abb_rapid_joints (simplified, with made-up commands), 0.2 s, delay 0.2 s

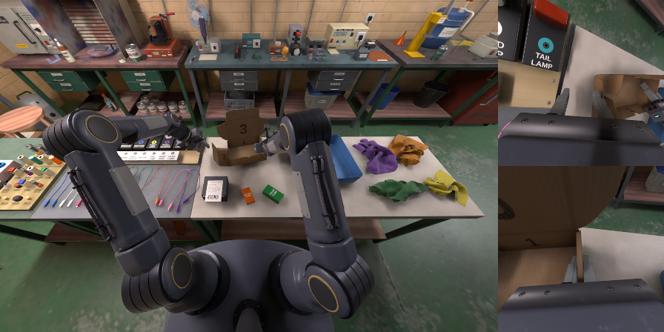R joints -28 62 -27 89 -13 -6 15, 661 -69 20, 67 13 -73, 22 -97 3, 9. L joints 13 44 4 79 3 43 -3, 604 232 73, 25 -36 -90, 16 -90 40, 44. Torso joints 372. Base. Head 0 54. Camera 45 1 689, 59 0 -81, 0 -100 0
T_ROB_R: MoveAbsJ [-28.1,62.3,-27.2,88.6,-13.1,-6.3,15.1], v10, fine, tool0;
T_ROB_R: g_MoveTo 8.6;
T_ROB_L: MoveAbsJ [12.7,43.8,3.6,79.5,2.6,42.7,-2.5], v10, fine, tool0;
T_ROB_L: g_MoveTo 43.8;
Set_torso [372.3];
Set_base [0.0,0.0,0.0];
Set_head [0.1,54.0];

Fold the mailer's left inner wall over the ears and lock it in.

T_ROB_R: MoveAbsJ [-29.8,65.0,-29.9,89.0,-11.1,-9.0,16.1], v60, fine, tool0;
T_ROB_R: g_MoveTo 7.4;
T_ROB_L: MoveAbsJ [16.6,46.3,6.9,82.9,6.2,34.0,-5.4], v80, fine, tool0;
Set_base [0.0,0.1,0.0];
Set_head [-0.1,54.1];
